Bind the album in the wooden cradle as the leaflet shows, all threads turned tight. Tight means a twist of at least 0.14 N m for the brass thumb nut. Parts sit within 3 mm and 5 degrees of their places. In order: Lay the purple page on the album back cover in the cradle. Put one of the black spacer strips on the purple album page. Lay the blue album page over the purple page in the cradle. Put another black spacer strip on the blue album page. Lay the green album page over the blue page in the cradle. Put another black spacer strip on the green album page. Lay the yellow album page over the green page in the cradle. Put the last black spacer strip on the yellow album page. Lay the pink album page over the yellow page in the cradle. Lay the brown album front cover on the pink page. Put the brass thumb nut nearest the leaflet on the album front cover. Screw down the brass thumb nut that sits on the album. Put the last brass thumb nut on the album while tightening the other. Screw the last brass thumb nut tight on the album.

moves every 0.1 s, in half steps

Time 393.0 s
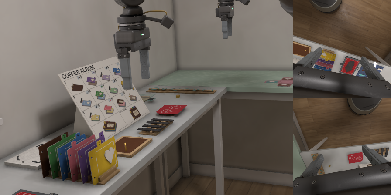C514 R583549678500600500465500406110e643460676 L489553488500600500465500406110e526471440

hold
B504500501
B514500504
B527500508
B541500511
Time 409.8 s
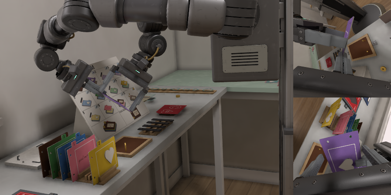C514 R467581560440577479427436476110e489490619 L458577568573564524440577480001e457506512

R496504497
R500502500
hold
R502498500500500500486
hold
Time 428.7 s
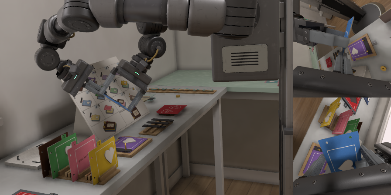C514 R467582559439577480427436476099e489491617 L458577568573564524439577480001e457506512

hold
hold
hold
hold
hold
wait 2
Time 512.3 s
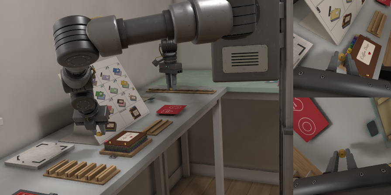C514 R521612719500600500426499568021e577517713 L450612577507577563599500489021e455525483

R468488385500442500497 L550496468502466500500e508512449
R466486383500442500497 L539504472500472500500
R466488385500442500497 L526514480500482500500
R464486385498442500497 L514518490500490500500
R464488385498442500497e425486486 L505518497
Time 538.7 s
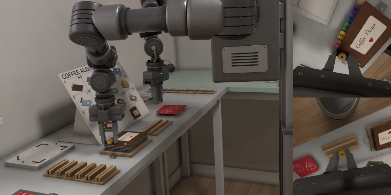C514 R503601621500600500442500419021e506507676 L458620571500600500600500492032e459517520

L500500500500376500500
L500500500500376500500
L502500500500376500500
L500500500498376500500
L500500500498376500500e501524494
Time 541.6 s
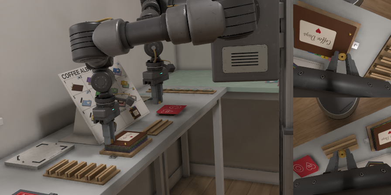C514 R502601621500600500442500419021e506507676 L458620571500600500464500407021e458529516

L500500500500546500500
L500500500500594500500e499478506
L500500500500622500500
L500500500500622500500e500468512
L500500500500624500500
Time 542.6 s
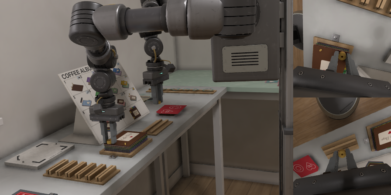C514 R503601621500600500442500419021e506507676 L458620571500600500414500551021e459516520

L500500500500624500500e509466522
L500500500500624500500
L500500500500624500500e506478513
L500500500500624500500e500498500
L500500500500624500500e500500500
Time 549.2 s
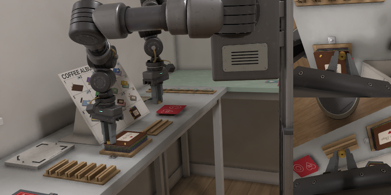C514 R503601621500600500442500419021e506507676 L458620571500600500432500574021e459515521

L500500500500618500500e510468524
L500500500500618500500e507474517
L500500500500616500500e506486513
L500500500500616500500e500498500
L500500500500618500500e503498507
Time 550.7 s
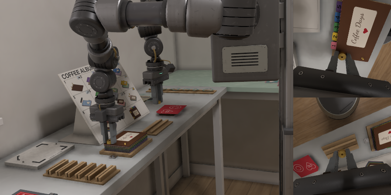C514 R502601621500600500442500419021e506507676 L458620571500600500581500441021e460511524

L500500500500614500500
L500500500500592500500
L500500500500566500500
L500498500500538500500
L500498500500522500500
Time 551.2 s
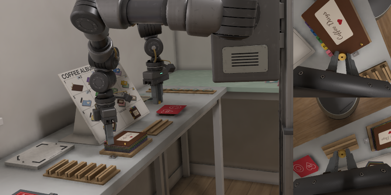C514 R503601621500600500442500419021e506507676 L458620571500600500526500404021e461508526

hold
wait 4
L502498500
hold
hold
L502498500500502500512
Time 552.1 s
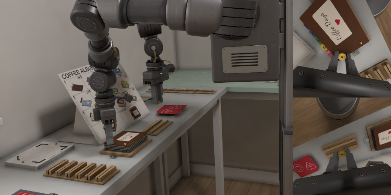C514 R502601621500600500442500419021e506507676 L458620571500600500522500403020e461508526

hold
hold
L500500500
hold
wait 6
R496502489 L500494498
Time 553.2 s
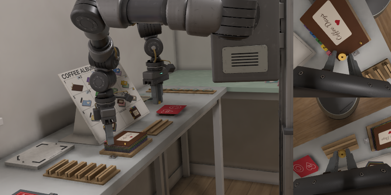C514 R502601621500600500442500419021e506507676 L458620571500600500522500402032e461507526

R488504476500498500500 L499484492500498500500
R475508453500496500500 L496474475500492500500
R464510433500494500500 L493468456500486500500
R453514413500492500500e447508412 L487466429500478500500
R447516402502492500500 L485468408500472500500
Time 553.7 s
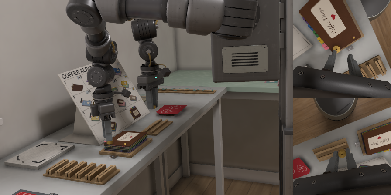C514 R496604610501600500445500417021e498509664 L457614564500600500530500405032e459502518

R446518396500492502500 L481470392500466500500e477490381
R446518394500492502500 L482474388500464500500e482496373
R444518396500490502500 L482476386500464500500e489504369
R444518396500490500500 L482474388500464500500e498502372
R445518400500490500500 L482474388500464500500
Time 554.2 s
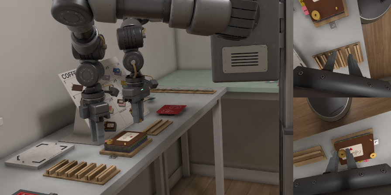C514 R482608584500600500451500413021e488513638 L452607537500600500556500417032e456501488

R447518402500492502500 L482474388500466500500
R455522416500492502500 L484478396498468500500
R464524433 L486480413500472500500e522508404
R476526458 L490486438500480500500
R487526478498498502500 L492490460500488500500
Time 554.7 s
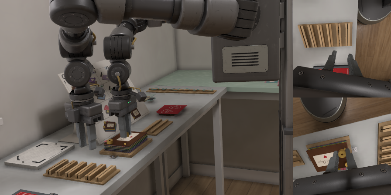C514 R472614565500600501456501410021e485518618 L449602514500600501575501434032e461501463

R495520493 L497494481498494500500
R498512502
R500506502500500500500
hold
hold
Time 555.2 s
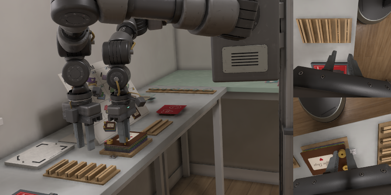C514 R471617564500600500457500410021e485520617 L448601512500600500577500436032e461500461

hold
hold
hold
hold
R502498500 L500500502
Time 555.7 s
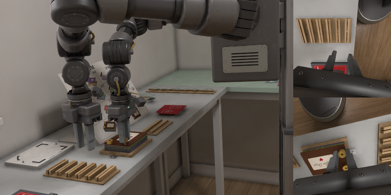C514 R472617564500600500457500410021e485520617 L448601512500600500577500436032e461500461

hold
hold
R500500502
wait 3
R500502500
R500506500
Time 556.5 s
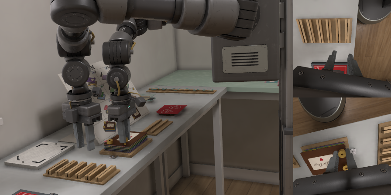C514 R472617565500600500457500410021e485520617 L448601512500600500577500436032e461500461

R500508500
R500510500
R500508500
R500506500
R500504500
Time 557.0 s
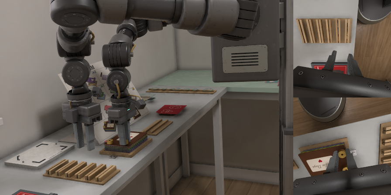C514 R472619564500600500457500410021e486521616 L448601512500600500577500436032e461500461

hold
hold
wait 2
R500500500500546500500
R500500500500592500500
R502500500500622500500
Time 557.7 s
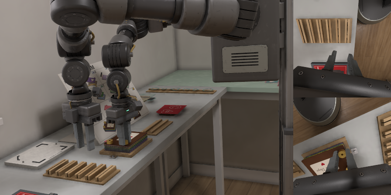C514 R471619564500600500433500425021e486524617 L448601512500600500577500436032e461500461

R502500500500622500500e501516504
R502500500500622500500
R500500500500622500500e500498500
R500500500500624500500
R500500500500624500500e500494500
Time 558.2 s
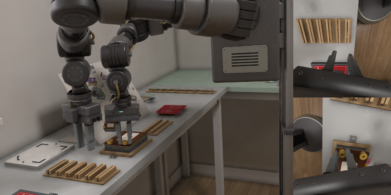C514 R472619564500600500402500519021e486526618 L448602512500600500577500436032e461500461

R500500500498624500500
R502500500500622500500e500494500
R502500500500622500500e500498500
R502500500500624500500e499490496
R502500500500624500500e500500500
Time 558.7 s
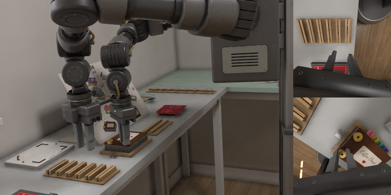C514 R471619565500600500465500594021e486526618 L448602512500600500577500436032e461500461

R502500500500624500500e500502500
R502500500500624500500e500506500
R502500498500622500500e500500498
R502500498500622500500e500502498
R502500498498622500500e500500502
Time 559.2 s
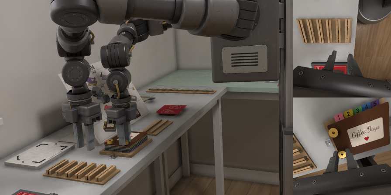C514 R471619565500600500563500578021e486526618 L448601512500600500577500436032e461500461

R502500498498624500500e500494502
R500500498500624500500e500498498
R500500498500624500500e500500498
R500500498500624500500e500506498
R500500498498622500500e500498502
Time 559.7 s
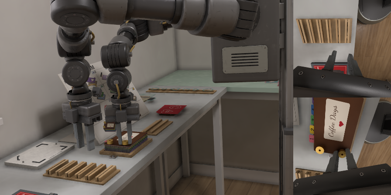C514 R472619565500600500599500485021e486526618 L448601512500600500577500436032e461500461

R500500498498622500500e500504502
R500500500498624500500e500500502
R500500500500624500500e500504498
R500500500500624500500
R500500500500616500511
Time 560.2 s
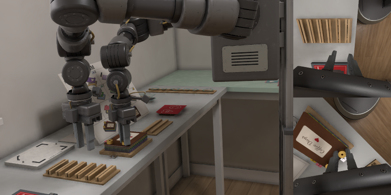C514 R472619565500600500539500408021e486527618 L448601512500600500577500436032e461500461

R500500500498580500500
R500500500500530500500
R502500500500462500500e498488498
R502500500500410500500
R500500500500382500500e497466493
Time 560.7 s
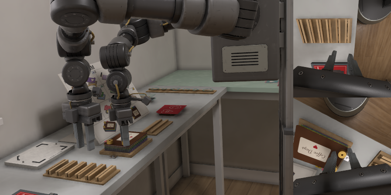C514 R472619565500600500531500405032e486528618 L448601512500600500577500436032e461500461

R500500500500376500500
R500500500500376500500
R500500500500376500500e498466488
R500498500500376500500
R502498500500376500500
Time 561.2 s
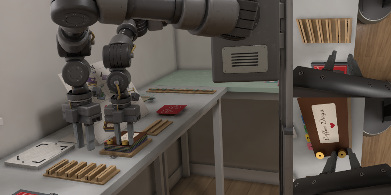C514 R471620565500600500598500479032e486520615 L448602512500600500577500436032e461500461

R502498500500376500500e501464484
R500500502500378500500
R500500502500378500500e502482488
R500500500500376500500e497500504
R500500500500376500500e497504506
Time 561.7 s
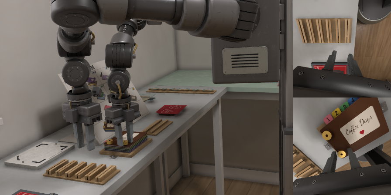C514 R472619565500600500568500574032e486515613 L448601512500600500577500436032e461500461

R500500500500376500500e497502504
R500500500500376500500e500500498
R500500500500376500500e500498498
R500498500500376500500e500502502
R500500500500376500500
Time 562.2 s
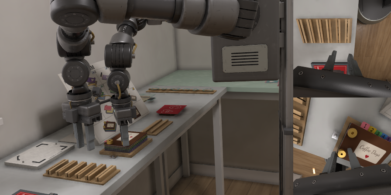C514 R471619565500600500471500596032e486515613 L448601512500600500577500436032e461500461

R500500500500376500500e497500504
R500500500500374500500e498498502
R502500502500376500500e499502504
R500500500500376500500e497500504
R500500500500376500500e500498498
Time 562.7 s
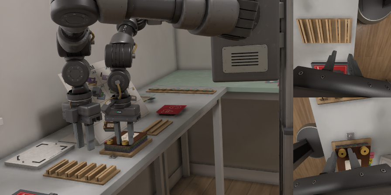C514 R472619565500600500403500523032e486515613 L448601512500600500577500436032e461500461

R500500500500376500500e500498498
R500498500500376500500e500502502
R500498500500376500500
R502500500500376500500
R500500500500384500486
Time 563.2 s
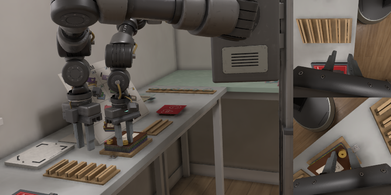C514 R471619565500600500431500428032e486513612 L448601512500600500577500436032e461500461

R500500500500422500500
R500498500500464500500
hold
R500500502
hold
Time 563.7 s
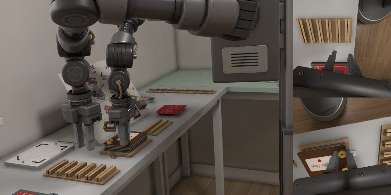C514 R471619565500600500460500408021e486510610 L448601512500600500577500436032e461500461

R500500500500500500500
hold
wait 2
R500500500500546500500
R500500500500590500500
R500500502500618500500
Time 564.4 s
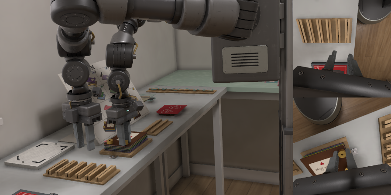C514 R471619565500600500437500422021e486512611 L448601512500600500577500436032e461500461

R500500502500622500500
R502500502500622500500
R502500502500622500500
R500500502500622500500
R500500502500622500500
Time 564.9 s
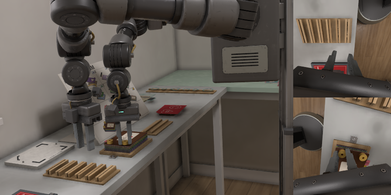C514 R471619565500600500401500513021e485521616 L448601512500600500577500436032e461500461

R502500502500622500500
R502500502500620500500
R500500502500620500500e501516504
R502500500500620500500e500502500
R502500500500620500500e500494500
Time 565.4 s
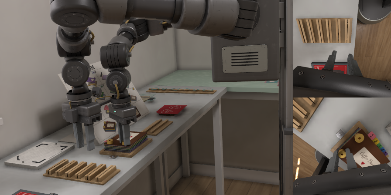C514 R471619565500600500458500591021e486526618 L448601512500600500577500436032e461500461

R502500500500622500500e500502500
R500500502500622500500e500500500
R500500500500620500500e500502498
R500500500500620500500e500498500
R502500500500622500500e501502504
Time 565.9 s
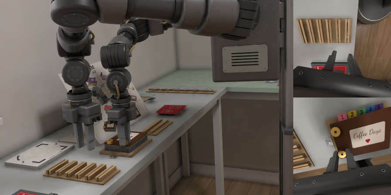C514 R471620565500600500555500583021e486526618 L448601512500600500577500436032e461500461

R502500500500622500500e500500500
R500500500500622500500e500502498
R500500500500622500500e500498498
R500500500500620500500e500506500
R500500500500622500500e500500500
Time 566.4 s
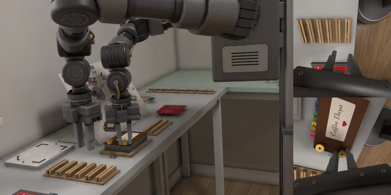C514 R472620565500600500600500496021e486527618 L448601512500600500577500436032e461500461

R500500500500622500500e500496500
R500500500500622500500e500496498
R500500500500622500500e500504500
R500500500498622500500e500502502
R500500500500614500511
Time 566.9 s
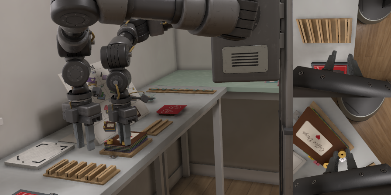C514 R472620565500600500549500413021e486527618 L448602512500600500577500436032e461500461

R500500500500578500500
R500500500500528500500
R500500500500462500500
R500500500500410500500e497476493
R502498500500382500500
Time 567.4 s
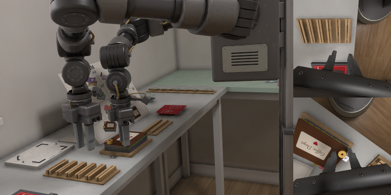C514 R471620565500600500543500410032e486526618 L448601512500600500577500436032e461500461

R502498500500376500500e498462489
R500498500500376500500
R500500500500376500500
R500500500500376500500e499464484
R502500500500378500500
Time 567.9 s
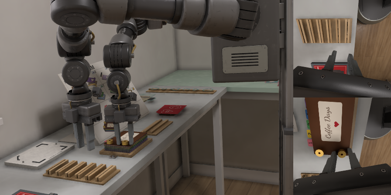C514 R472620565500600500600500492032e485518615 L448601512500600500577500436032e461500461

R500498502500378500500e500472490
R500498500500376500500e501488492
R500500500500376500500e498498502
R500502500500376500500e498500502
R500500500500376500500e497500504
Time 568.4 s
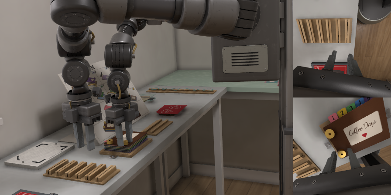C514 R471619565500600500558500582032e486515613 L448601512500600500577500436032e461500461

R502500500500376500500e500502502
R502500500500378500500e500502502
R500500500500376500500e500504502
R500498500500376500500e500500500
R500500500500374500500e501496496
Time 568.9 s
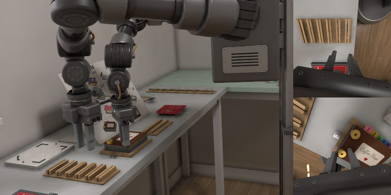C514 R471620565500600500459500591032e486515613 L448602512500600500577500436032e461500461

R500498500500376500500e500500500
R500500500500378500500e500502500
R500500500500376500500e500502500
R500500502500376500500e497498504
R500500500500376500500e500498498
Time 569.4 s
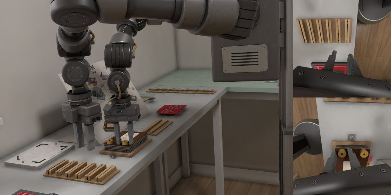C514 R471619565500600500401500510032e486515613 L448601512500600500577500436032e461500461

R502500500500378500500e500502502
R502500498500376500500
R500500500500376500500e500498500
R500498500500376500500
R500500502500384500486
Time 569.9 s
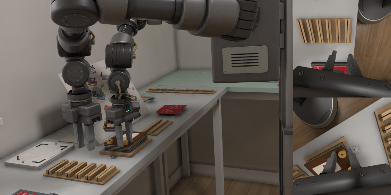C514 R472620565500600500440500420032e486514612 L448602512500600500577500436032e461501461

R500498500500420500500
R500500500
R500498500500492500500
hold
hold
hold
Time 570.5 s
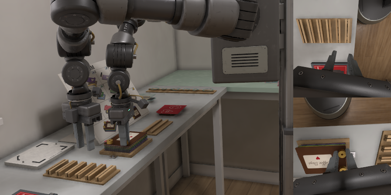C514 R471619565500600500473500404021e486511611 L448601512500600500577500436032e461500461

hold
hold
R500500500500546500500
R500500500500594500500
R500500500500622500500
R500500500500624500500
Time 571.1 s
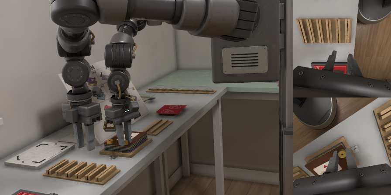C514 R471619565500600500423500436021e486515613 L448601512500600500577500436032e461500461

R502500500500624500500
R502500502500624500500
R500500502498622500500
R500500502498622500500
R502500502500624500500
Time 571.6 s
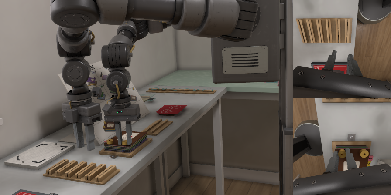C514 R471620565500600500406500533021e486524617 L448601512500600500577500436032e461500461

R502500502500624500500e500520502
R502500502500624500500e500510500
R502500500500624500500e500502498
R502500500500624500500e500502498
R502500500500624500500e499496496
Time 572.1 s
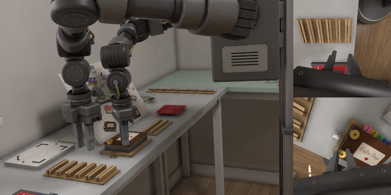C514 R471620565500600500482500598021e486526618 L448601512500600500577500436032e461500461

R502500500500624498500
R502500500500622498500e500498498
R502500500500624500500
R500500500500624500500e499492496
R500500500500624500500e500498500
